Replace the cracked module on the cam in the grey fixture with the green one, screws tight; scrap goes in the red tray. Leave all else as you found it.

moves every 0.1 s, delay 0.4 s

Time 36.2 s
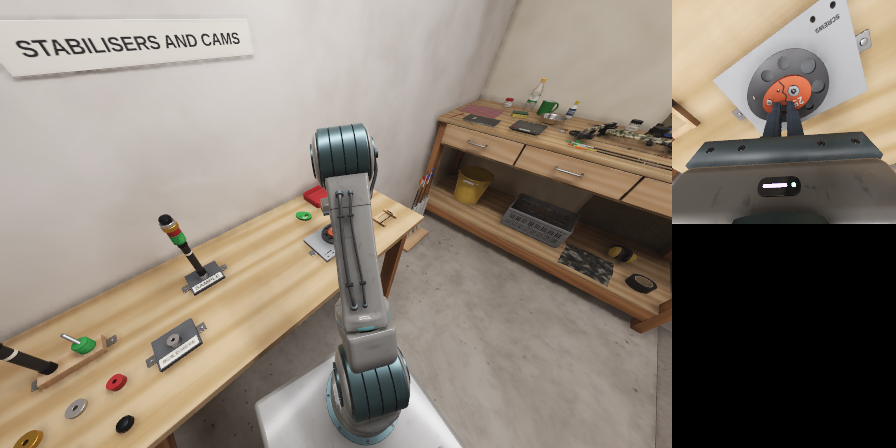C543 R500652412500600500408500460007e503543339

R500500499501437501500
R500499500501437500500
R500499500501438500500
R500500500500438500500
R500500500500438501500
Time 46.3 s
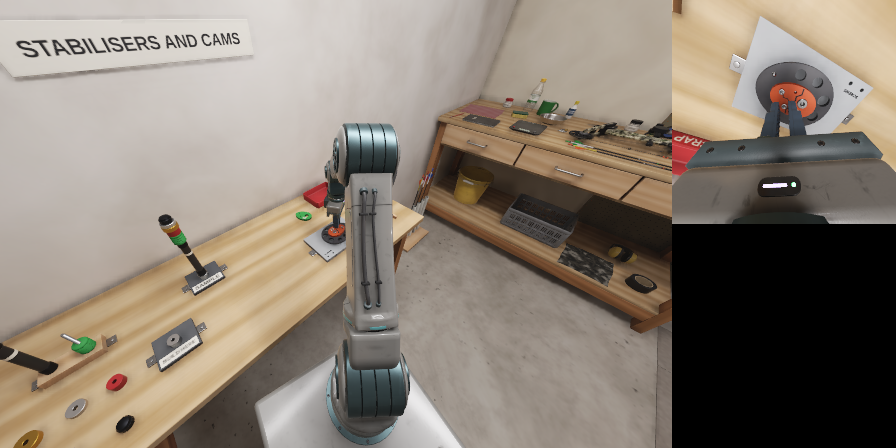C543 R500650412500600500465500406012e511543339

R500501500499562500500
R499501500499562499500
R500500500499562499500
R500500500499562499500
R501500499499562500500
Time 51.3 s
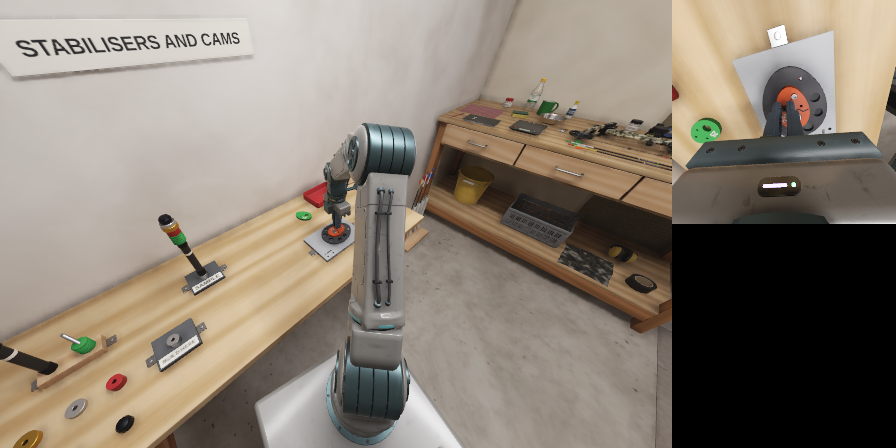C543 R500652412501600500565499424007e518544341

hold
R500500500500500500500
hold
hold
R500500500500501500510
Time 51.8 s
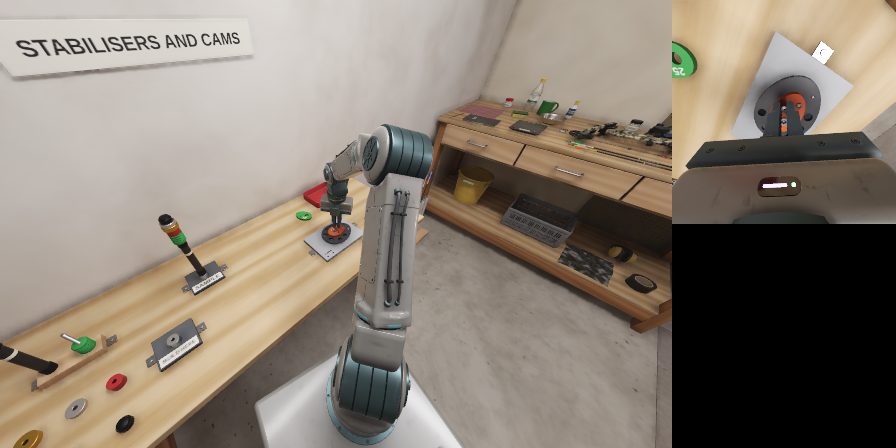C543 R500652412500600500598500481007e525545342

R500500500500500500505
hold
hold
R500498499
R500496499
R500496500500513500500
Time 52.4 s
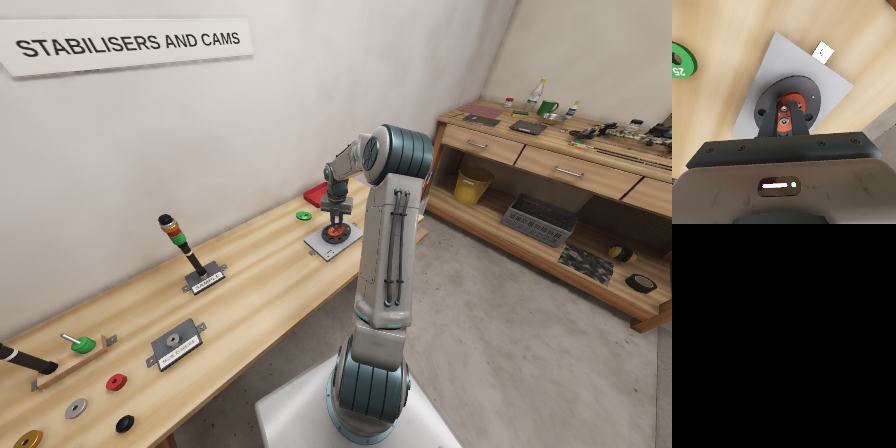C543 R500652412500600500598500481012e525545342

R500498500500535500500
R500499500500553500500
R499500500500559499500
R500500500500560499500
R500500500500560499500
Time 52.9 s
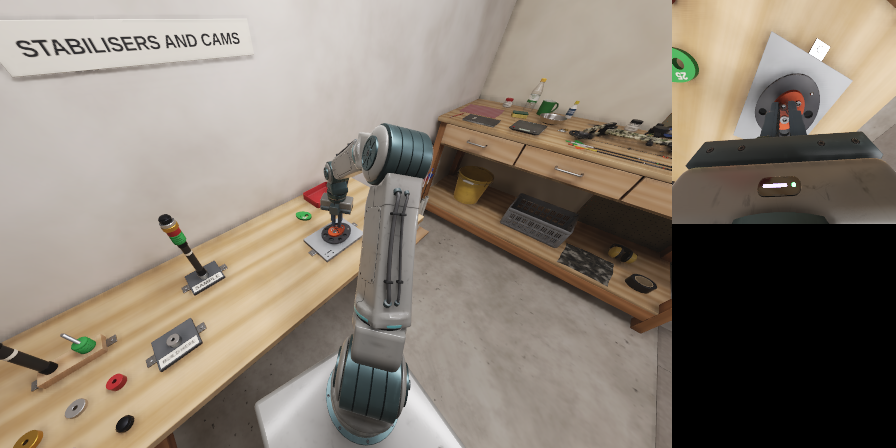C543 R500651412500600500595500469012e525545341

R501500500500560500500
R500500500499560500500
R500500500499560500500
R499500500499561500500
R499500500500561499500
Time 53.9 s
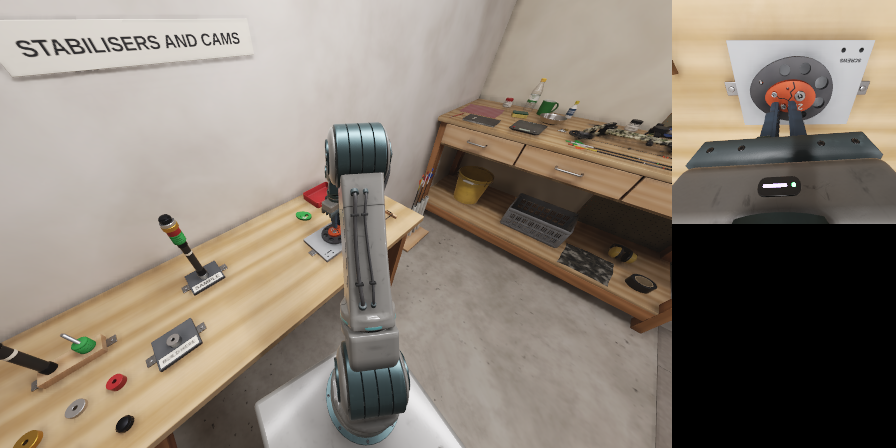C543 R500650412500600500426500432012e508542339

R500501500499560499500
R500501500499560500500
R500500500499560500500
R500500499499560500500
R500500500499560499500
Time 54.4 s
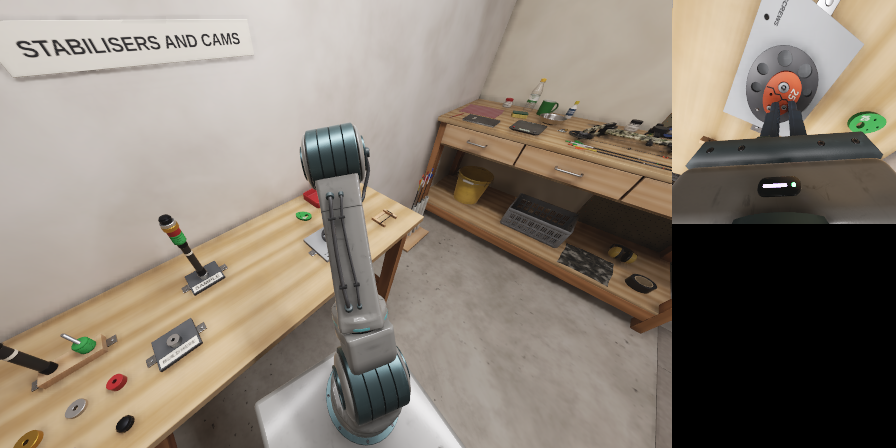C543 R500651412500600500408500540012e497544338

R500500500499560499500
R500500500499560499500
R500501500499560499500
R500500500500560499500
R500500500500560500500
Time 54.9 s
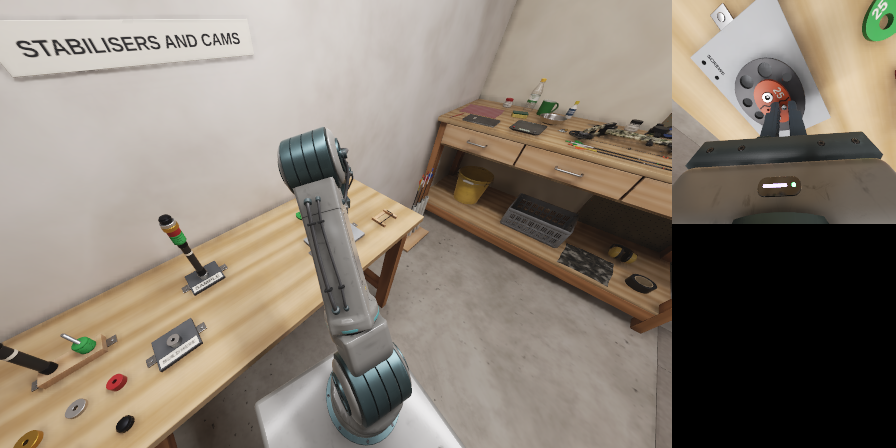C543 R500651412500600500489500599012e488546338

R500501500500548500500e482510500
R501503500499525500500
hold
hold
R500500500500500500500
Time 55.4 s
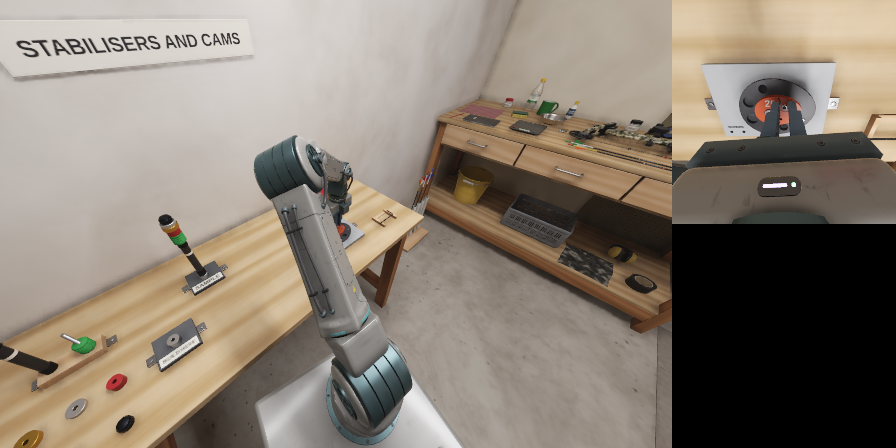C543 R500650412500600500578500563012e479550337

hold
hold
R500500500501476500488
R500500500501453500500
R501499500501441500500
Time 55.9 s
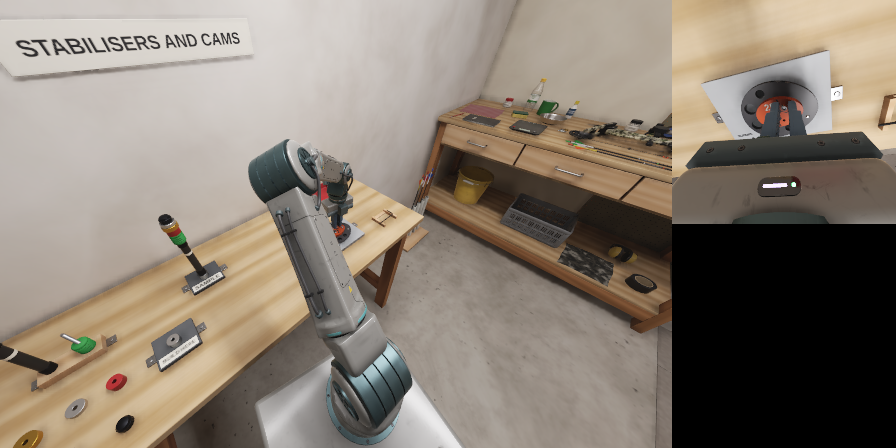C543 R500651412500600500582500557012e477551338

R500499500501440501500
R500499500501440501500
R500499500501440501500
R500499500501440500500
R500499500501440500500
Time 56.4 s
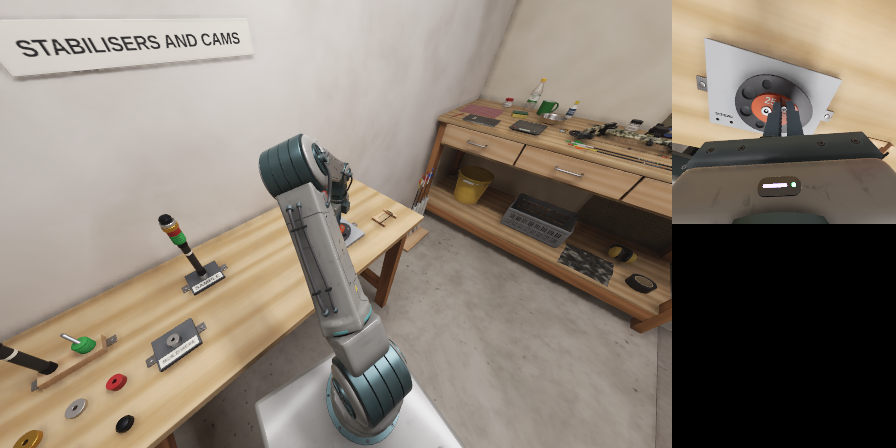C543 R500651412500600500523500597007e484548338

R500499500501440501500
R500499500500440501500
R500500500500440501500
R500500500501440500500
R500499500501440501500
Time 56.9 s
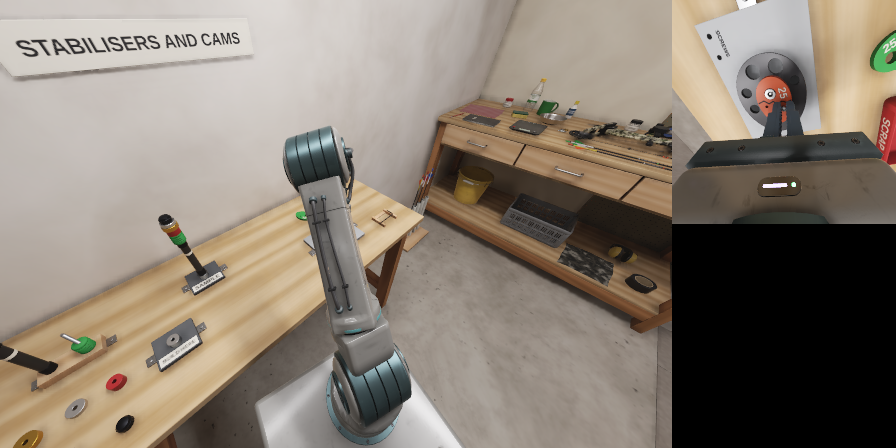C543 R500651412500600500427500569007e494544338

R500499500501439501500
R500499500500439500500
R500500500501440500500
R500500500500440501500
R500499500500440501500
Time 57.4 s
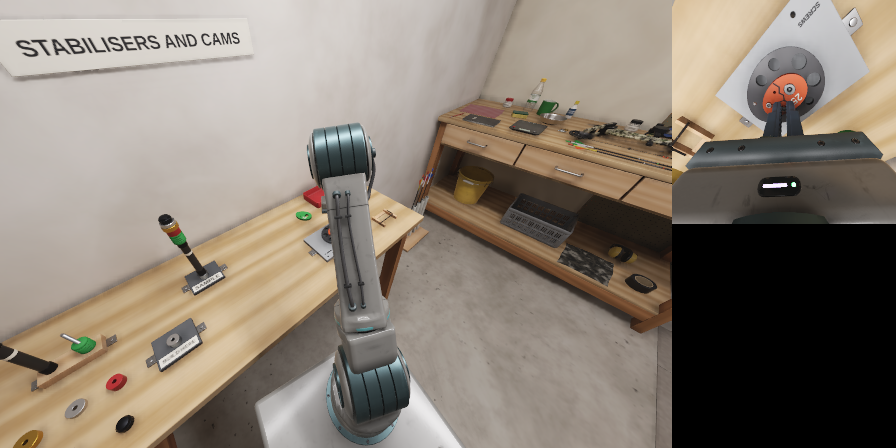C543 R500651412500600500404500471007e503543339

R500499500500440501500
R499500500501440500500
R500500500501440500500
R500500500500440501500
R500499499500440501500
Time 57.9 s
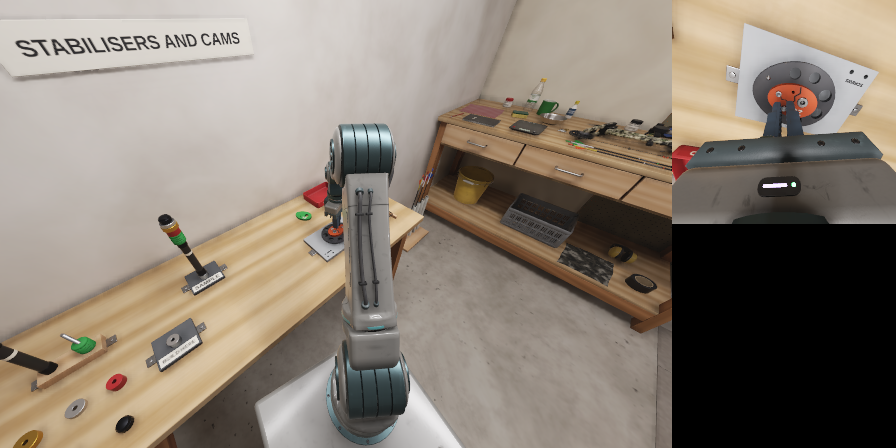C543 R500651412500600500478500402007e512543340

R500499500500440501500
R500500500500440500500
R500500500500444500500
R500498500500463500500
R500496499
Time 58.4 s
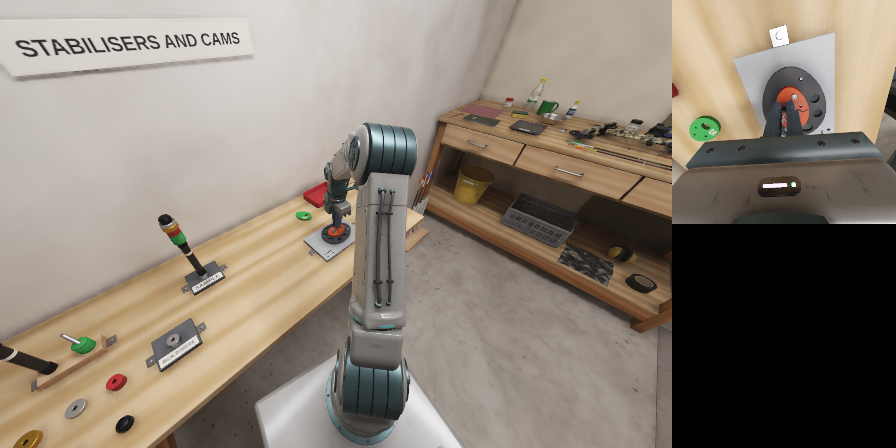C543 R500651412500600500574500433007e520544341

R500497500
R500498500500500501500
hold
R500500500
hold
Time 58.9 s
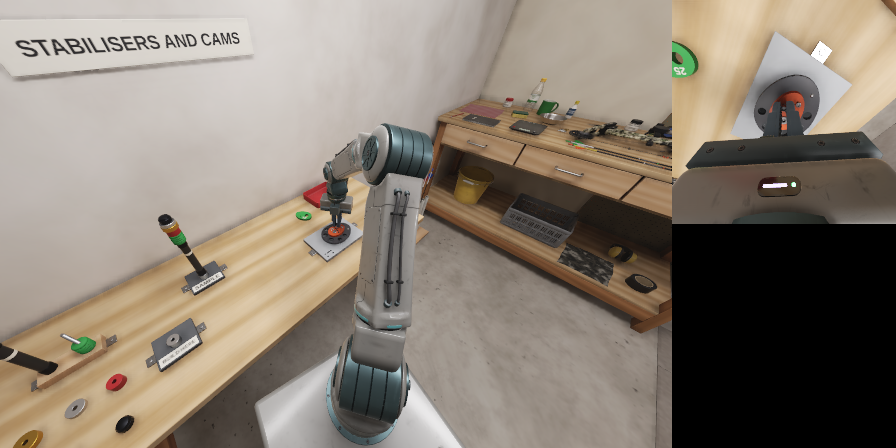C543 R500650412500600500598500480007e525545341

R499495498500503500500
R499486494500508500500
R497483487500518499500
R495488478500530499500
R493494471500540499500
R492497468500544500500
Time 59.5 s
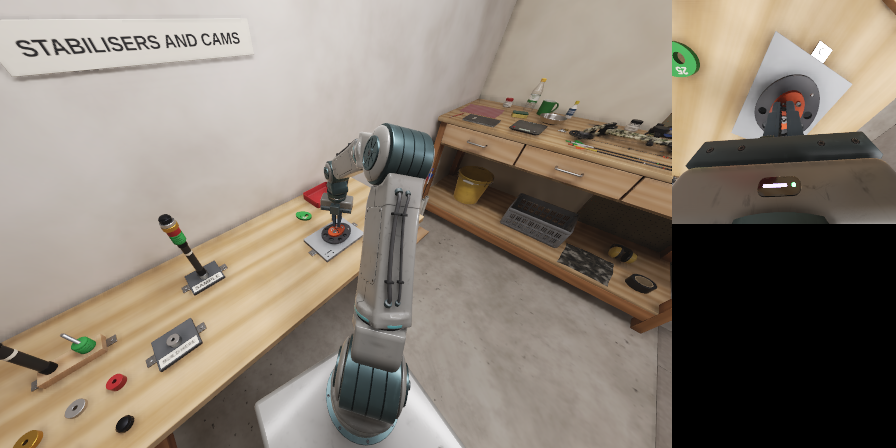C543 R500650412500600500598500479007e525544341

R492498468500545500500
R493500468499546500500
R493500468499546500500
R493500467499546500500
R493503470500542499500
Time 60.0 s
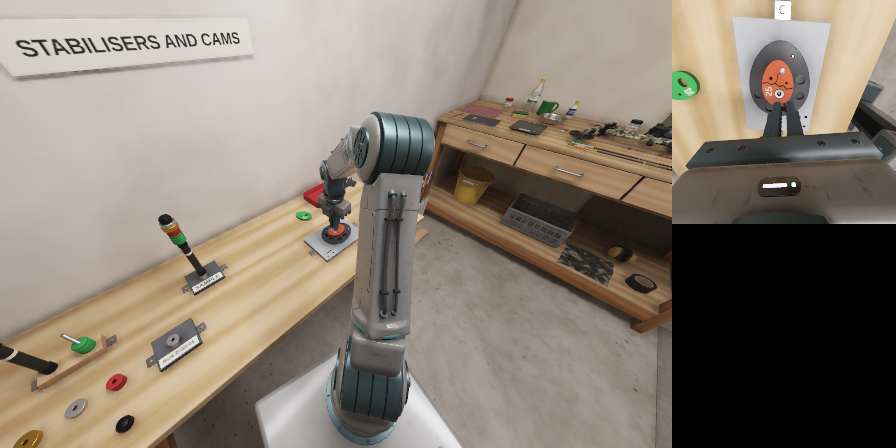C543 R497644401500600501573500432007e519536330

R494509474500537499500
R496517482500526500500
R498522492500513500500
R500520498
hold
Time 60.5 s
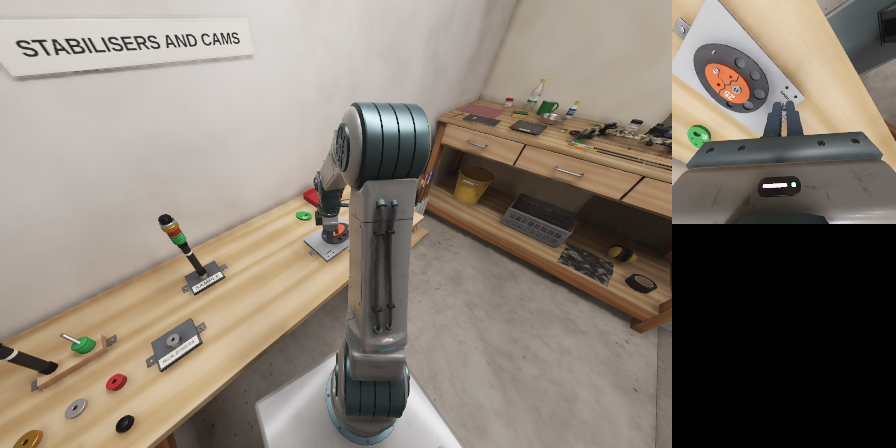C543 R493645384500600501497501400007e512529318

hold
R500499500
hold
hold
R500501501
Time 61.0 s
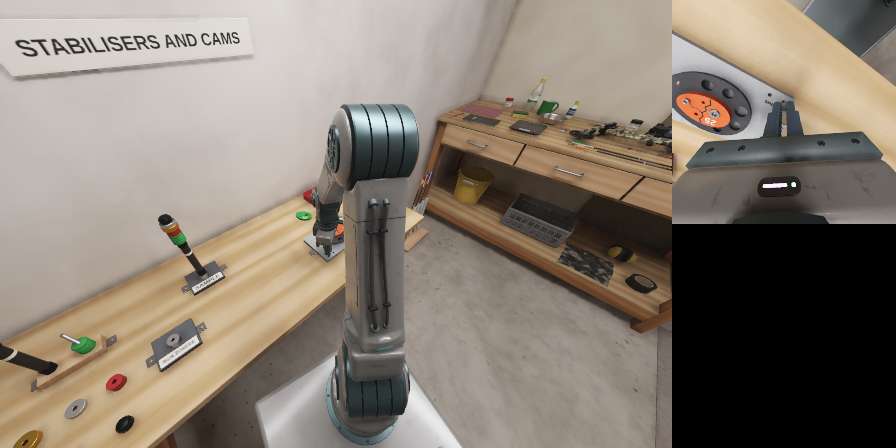C543 R493653380500600500480500402007e511531320

R499502502499500501500
R499504501
R500505500
R499505500
R499504501
R499504501
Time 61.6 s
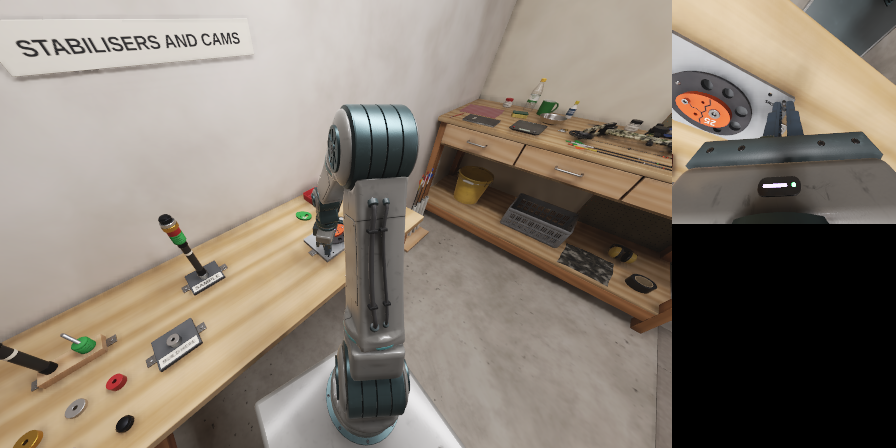C543 R492653381500600500480500402007e511531322

R500504500
R500505500
R500506500
R500506500
R500504500
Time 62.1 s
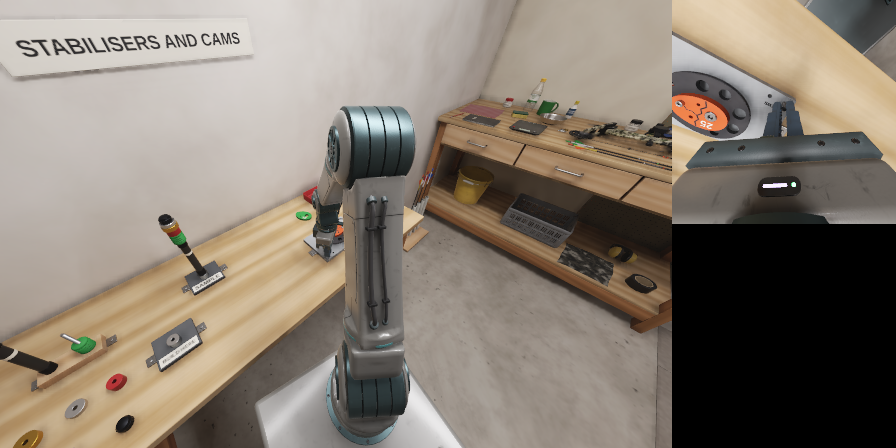C543 R492656381500600500480500402007e511532323

hold
hold
R500500500500500500510
R500500500500500500505
hold
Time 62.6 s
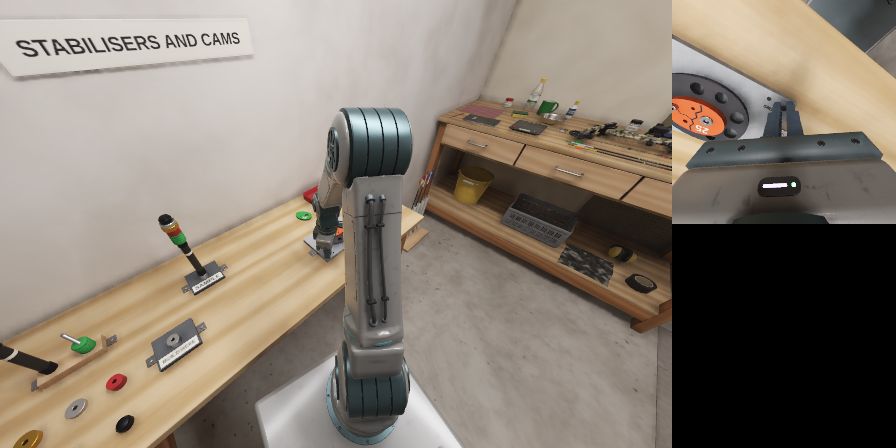C543 R492658381500600500480500402007e510533325

hold
R500497500
R500485500
R501473502500504500500
R505472511500518500500
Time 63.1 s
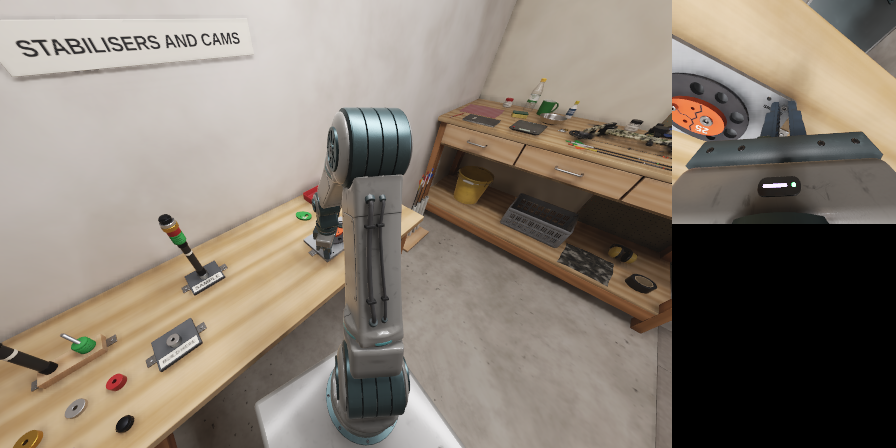C543 R492658381500600500480500402012e510533325

R509481522500533500500
R512491529500541499500
R513497530500544499500
R512499530500544500500
R512500531500544500500
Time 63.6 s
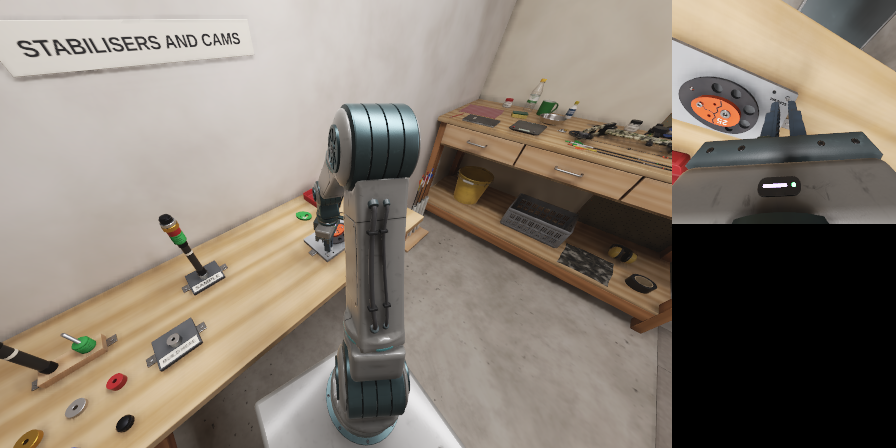C543 R494649384500600500465500406012e511531320

R512500530500544500500
R512500529500543500500
R512500527500540500500
R510501523500535500500
R507504517500526500500
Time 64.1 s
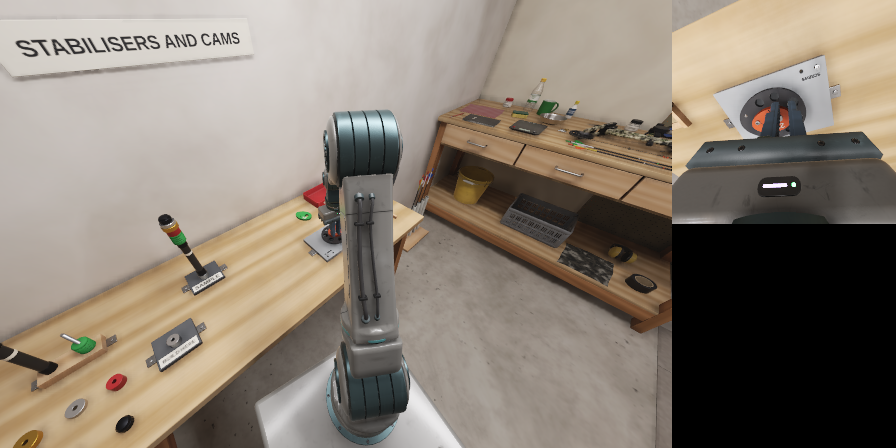C543 R500647399500600500410500457012e508535327

R505506512500518500500
R503505507500509499500
hold
R500500500500500500500
hold
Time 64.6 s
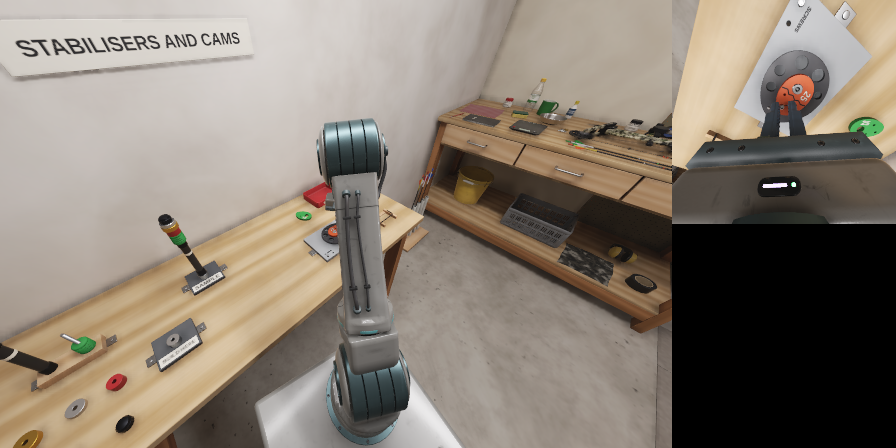C543 R505649411500600500402500517012e505541337

hold
R500505499
R501510498
R502509499
hold
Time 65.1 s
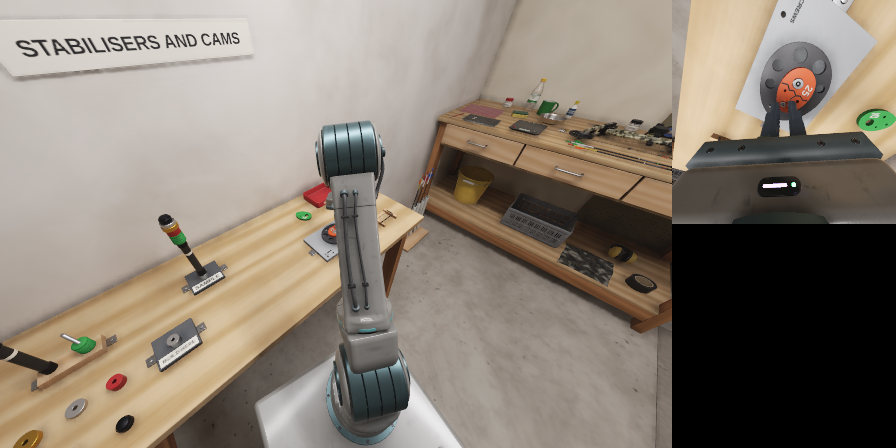C543 R505649412500600500402500520012e505542338

R500500500
hold
hold
R500500500500500500488
hold
hold
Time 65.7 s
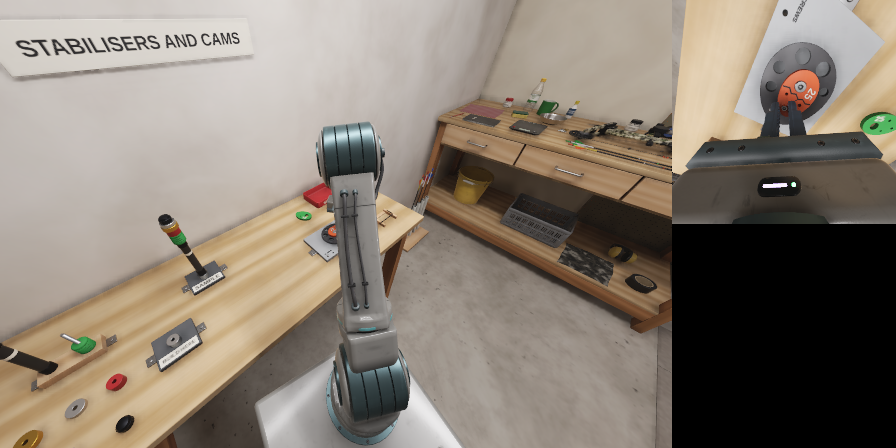C543 R505652411500600500402500520012e505542338

hold
R500500500500488500500
R500500500501466500500
R500500500501448500500
R500500500501441501500
R500500500500440501500
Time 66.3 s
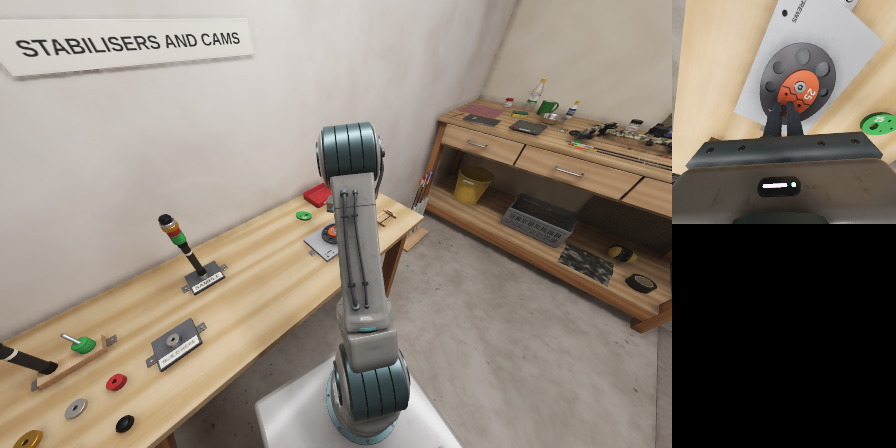C543 R505652411500600500402500520007e505542339

R500500500500441500500
R500500500500441500500
R500500500501441500500
R500500500501441501500
R500500500500441500500
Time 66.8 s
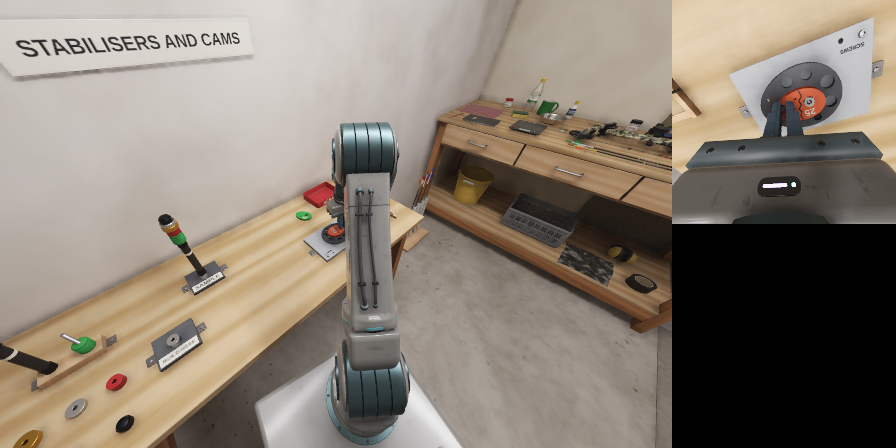C543 R505652411500600500425500434007e513542339

R500500500500441500500
R500500500500440500500
R500500500500441501500
R500500500500441501500
R500500500500441501500
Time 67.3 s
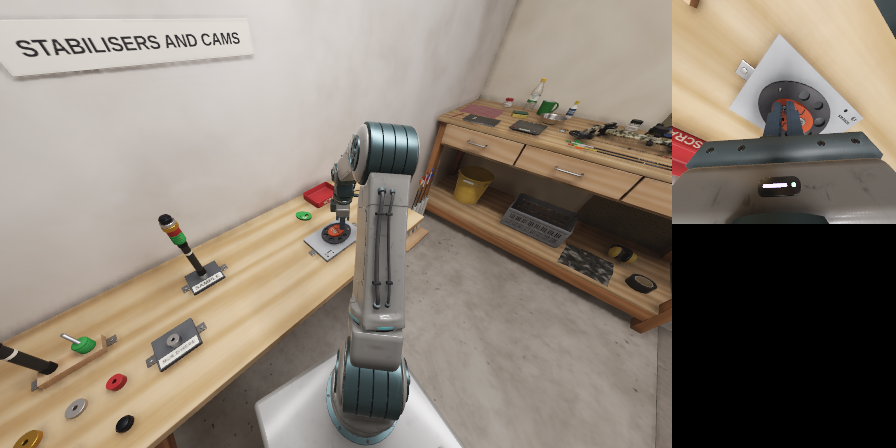C543 R505652411500600500508500400007e520543340

R500500500501441501500
R500500500501453500500
R500500500500475500500
hold
hold
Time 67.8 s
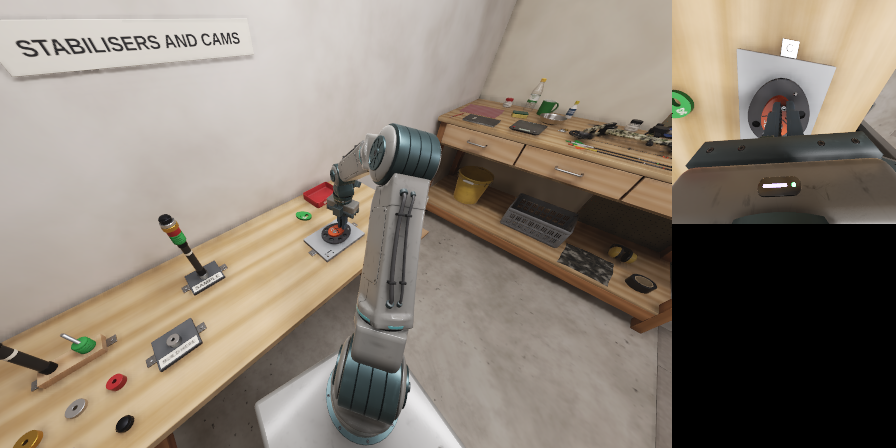C543 R505652411500600500594500466007e531545341

hold
R500500500500500500510
R500500500500500500505
hold
hold
hold
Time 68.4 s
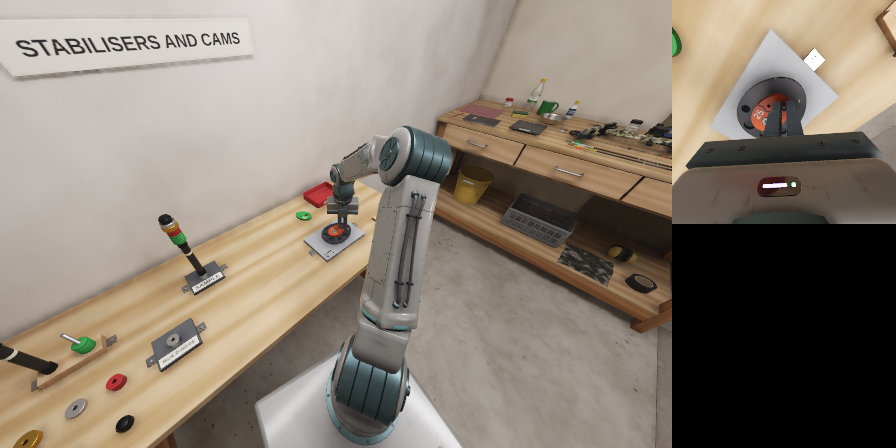C543 R505652411500600500600500497007e532546341

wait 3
R500500500500513500500
R500500499500535500500
R500500499500552500500
R500500500500559500500
R500499500500560500500
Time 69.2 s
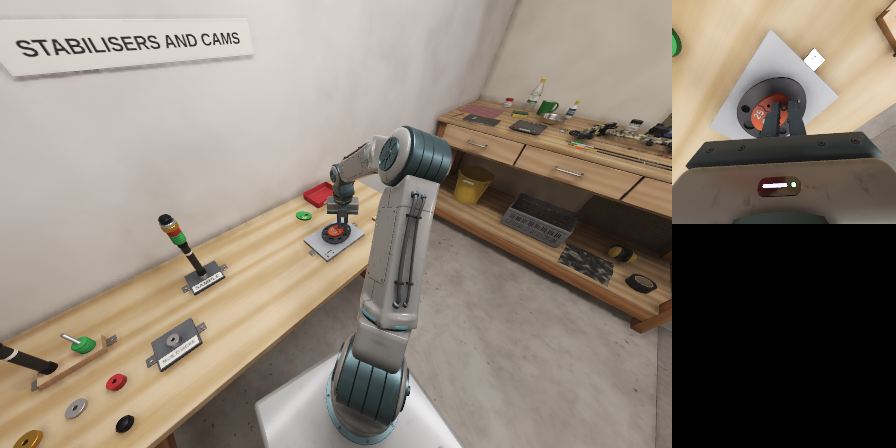C543 R505652411500600500600500496012e532546341

R499499500500560500500
R500500500500560499500
R500500500499560499500
R500500500499560500500
R500500500500560500500
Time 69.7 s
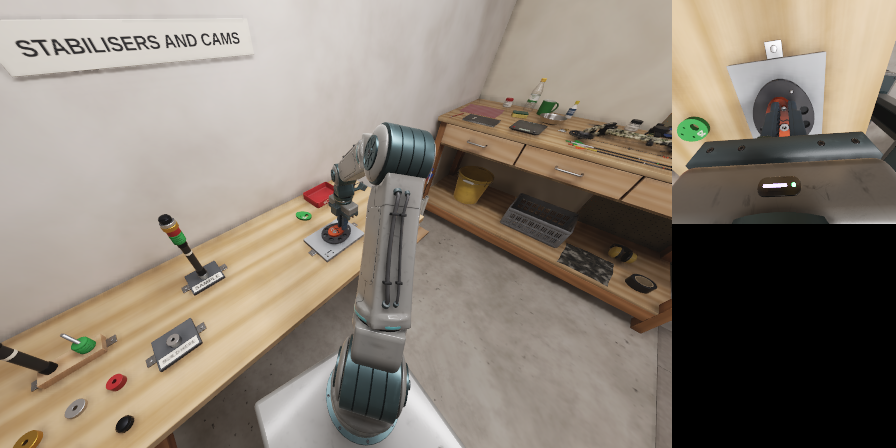C543 R505652411499600500548500413012e523543340

R500500500500560499500
R499500500500560499500
R500500500499560500500
R500500500499560500500
R500500500499560500500
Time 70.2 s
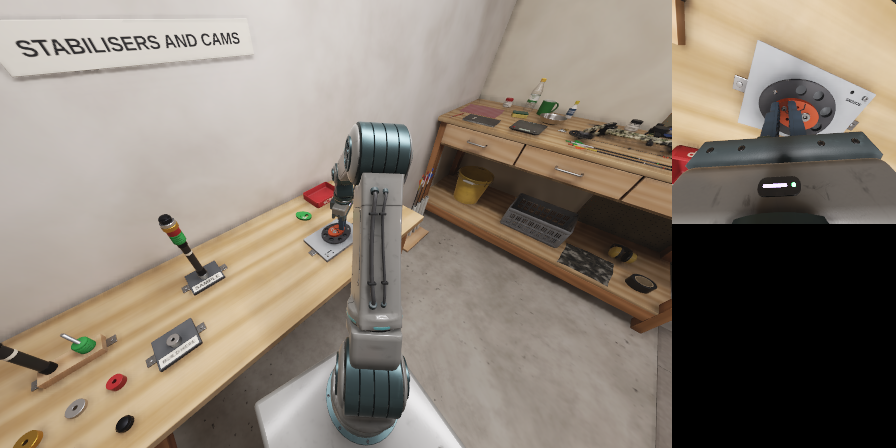C543 R505652411500600500457500410012e516542339

R499500500500560500500
R500500499500560500500
R501500500499560499500
R500500500499560499500
R500500500499560500500
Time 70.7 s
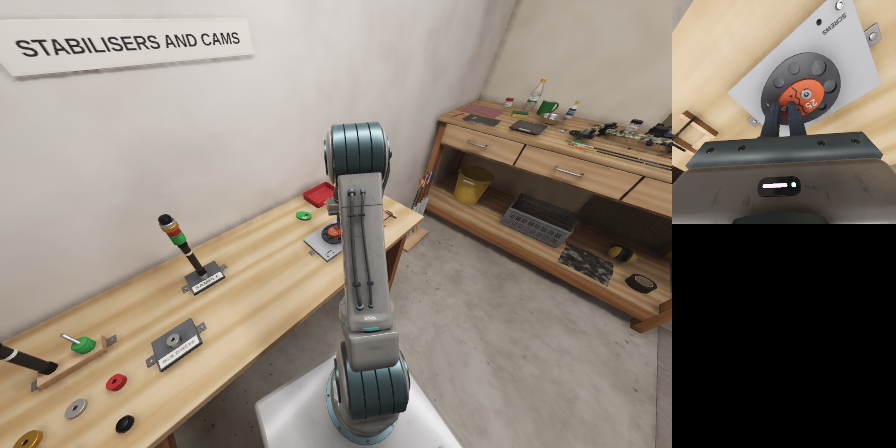C543 R505652411500600500400500503012e506542338

R500500499499561500500
R500500500499561500500
R499500501499560499500
R500500500499560499500
R501500500499560500500
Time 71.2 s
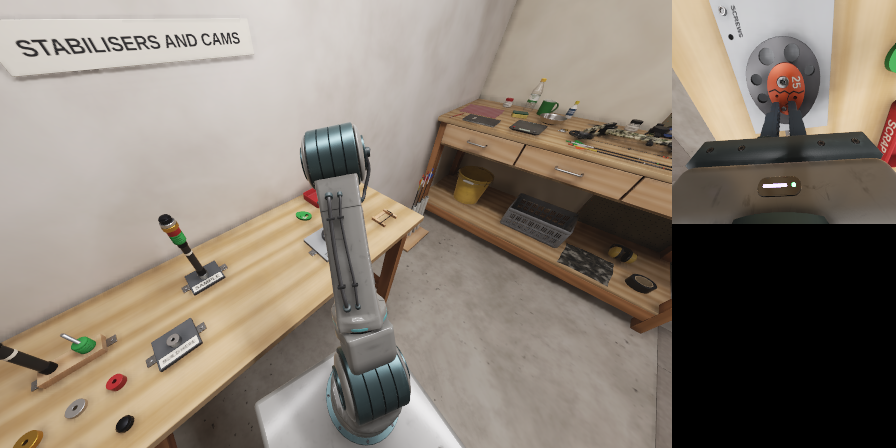C543 R506652411500600500444500583012e499543338

R500500500500560500500
R500501500499560499500
R500501500499560499500
R500500500499547499500
R500500500500525500500
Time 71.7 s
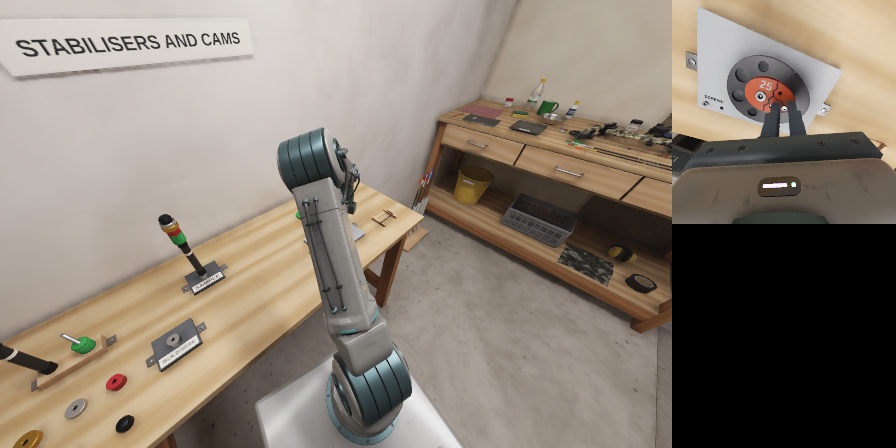C543 R506652411499600500553500584012e488547338

R500500500
R501500500500501500500
hold
hold
R500500500501476500488
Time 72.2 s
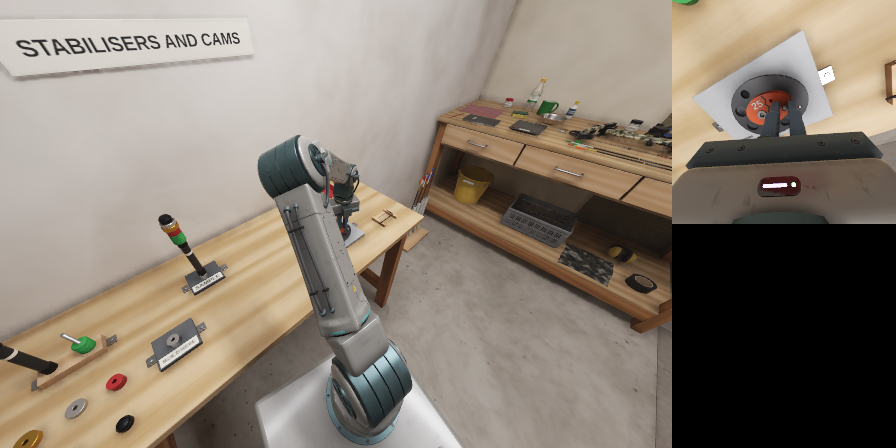C543 R505652411500600500593500536012e482549338

R500500500501453500500
R500500500501441501500
R500500500501440501500
R500500500501439500500
R500500500501439500500
R500500500501440500500
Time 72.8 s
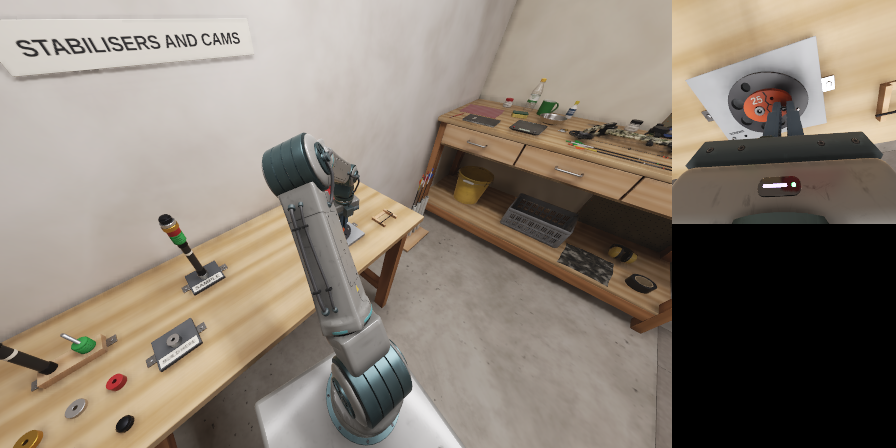C543 R505652411500600500572500570007e486547338

R500500500500440501500
R500499500500440501500
R500499500501440500500
R500499500501440500500
R500499500501440501500
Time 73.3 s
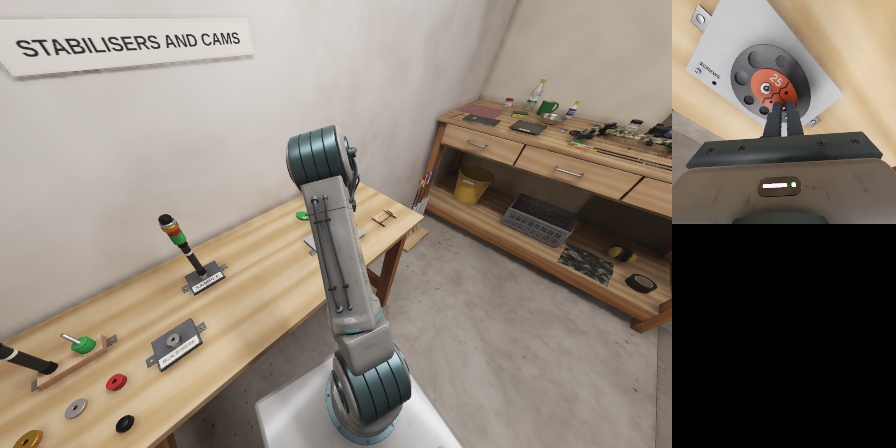C543 R506652411500600500475500597007e496544338

R500500500500440501500
R500500500500440500500
R500500500501440500500
R500499500501440501500
R500499500500440501500
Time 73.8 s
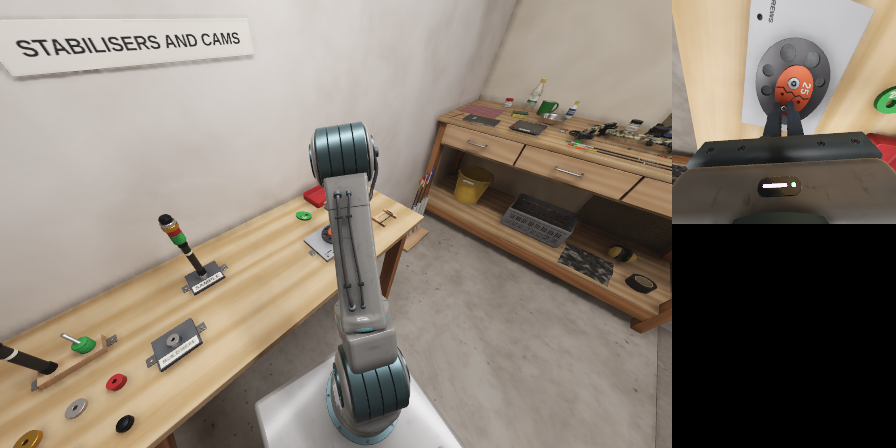C543 R506652411500600500403500526007e505542338

R500499500500440500500
R500500500501440500500
R500499499501440501500
R500499500500440501500
R500500500500440500500
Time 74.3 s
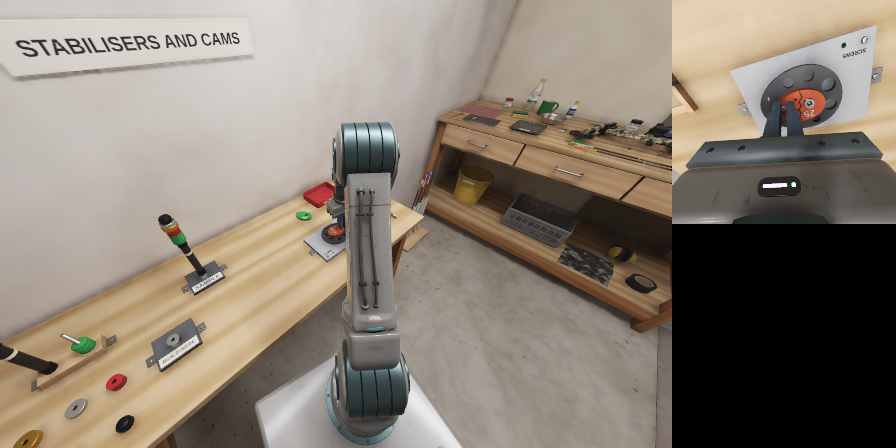C543 R505652411500600500429500429007e513542339

R500500500500440500500
R500499499500440500500
R500499500500440501500
R500500500500439501500
R500500500500439501500
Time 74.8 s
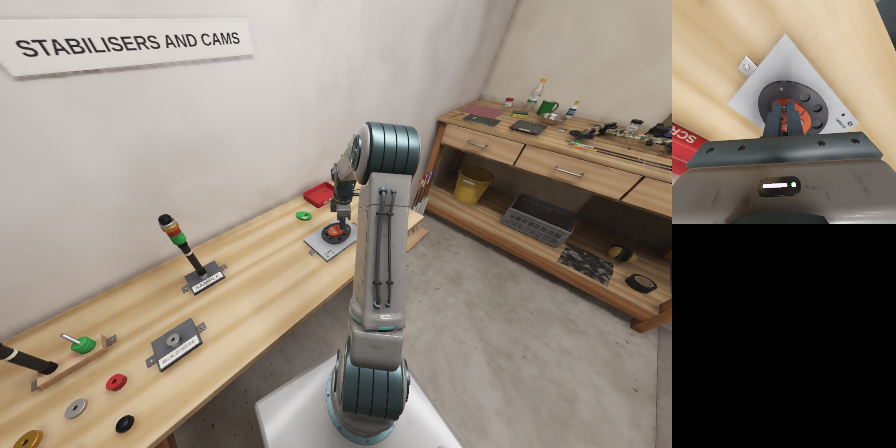C543 R505652411500600500516500401007e520543340

R500500500500444500500
R500499500501464500500
R500500500501485501500
hold
hold
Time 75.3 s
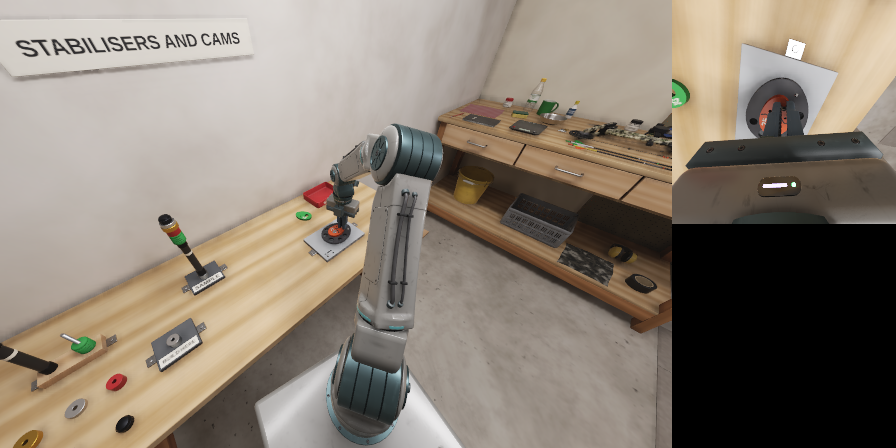C543 R505652411500600500594500466007e529545341

R500500500499500500510
R500500500500500500505
R500500500500504500500
R500499500500524500500
R500500500500545500500
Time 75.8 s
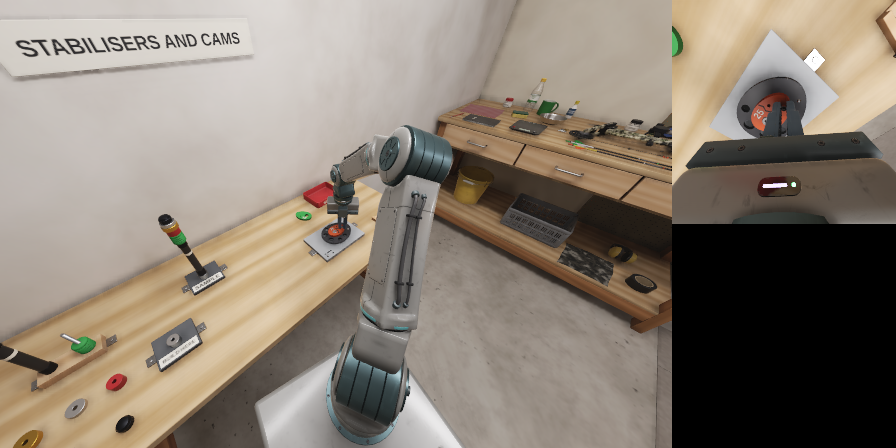C543 R505652411500600501600500498007e532546341

R499500500500557499500
R499500499500560499500
R500499500500561500500
R501500500500560500500
R500499500499560500500
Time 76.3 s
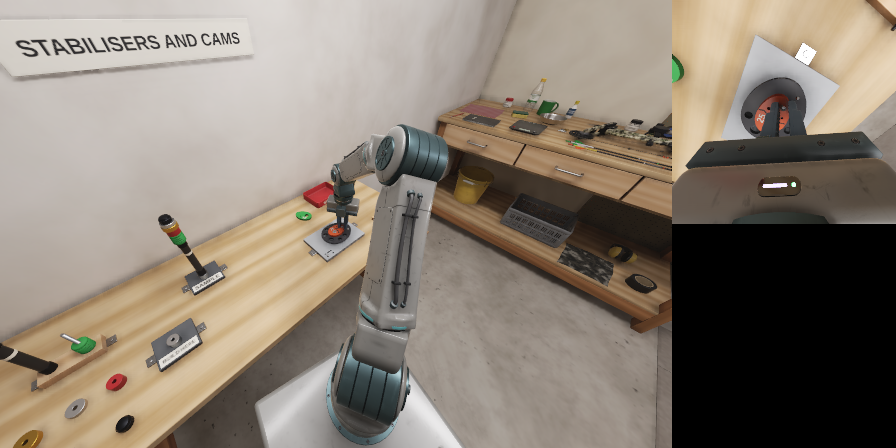C543 R505652411500600500591500458012e528544340

R499500500499560500500
R500500500500560500500
R501500500500560499500
R500500500499560499500
R499500500499560500500
